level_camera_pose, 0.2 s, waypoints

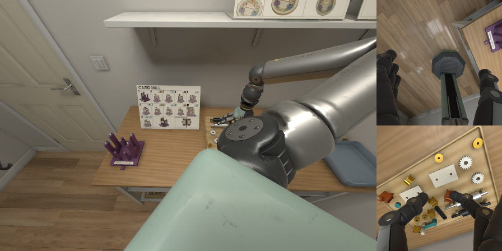R 273 530 459, 1 100 2, -90 1 43, 34, tips 0 -27 145, 23 102 130, 0 25 147, -23 102 130. L -551 328 86, 0 100 0, 59 0 81, 126, tips 0 76 145, 23 -74 147, 0 -74 147, -23 -74 147. Base. Head -54 48. Camera 701, 0 75 67, 100 0 0
R568632365501600502410501543034t500500500i500500500m500500500r500500500 L362582271500600500559500581126t500500500i500500500m500500500r500500500 B500500500 E500500

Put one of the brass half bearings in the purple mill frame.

R569634364501600501410500544034i500501499r500501499
